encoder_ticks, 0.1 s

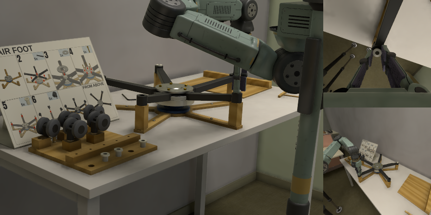R joints -41 109 73 136 65 87 -117, 491 -171 141, 1 -2 -100, 33 -94 2, 22. Torso joints 600. Base. Camera -387 1250 513, 62 -74 -26, -76 -65 3
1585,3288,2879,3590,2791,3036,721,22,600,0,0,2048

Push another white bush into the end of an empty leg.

1589,3283,2900,3596,2806,3026,719,0,599,0,0,2048
